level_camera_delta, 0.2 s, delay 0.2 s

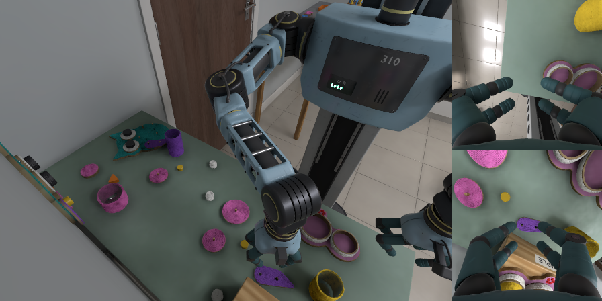R 95 522 191, 0 100 0, 100 0 -3, 32, tips 19 -24 131, 19 25 131, -19 25 131, -19 -24 131. L 380 517 192, 0 100 0, -92 0 40, 35, tips 18 26 110, 19 -26 110, -19 -25 110, -19 26 110. Base. Camera 618, 0 72 70, 100 1 0

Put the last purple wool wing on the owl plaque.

R485539502500516500485t500508500i500492500m500492500r500509500 L500500500500500500499t500500500i500499500m500500500r500500500 B500500500
